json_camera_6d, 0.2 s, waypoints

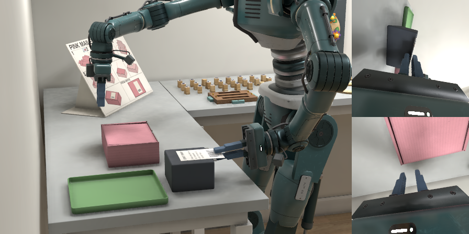R -228 -48 1781, -5 96 26, 20 26 -94, 26. L 113 95 1527, -97 19 -13, -15 -95 -29, 8. Base. Camera 1384, -2 -96 -27
{"right": {"position": [-0.228, -0.048, 1.781], "rotation": [0.978, 0.000, 0.207, 0.199, 0.265, -0.943], "gripper": 0.026}, "left": {"position": [0.113, 0.095, 1.527], "rotation": [0.179, 0.260, -0.949, -0.150, -0.946, -0.288], "gripper": 0.008}, "base": [0.000, 0.000, 0.000]}

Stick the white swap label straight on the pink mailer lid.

{"right": {"position": [-0.228, -0.048, 1.780], "rotation": [0.978, 0.000, 0.207, 0.199, 0.264, -0.944], "gripper": 0.026}, "left": {"position": [0.113, 0.095, 1.527], "rotation": [0.180, 0.260, -0.949, -0.157, -0.945, -0.289], "gripper": 0.000}, "base": [0.000, 0.000, 0.000]}
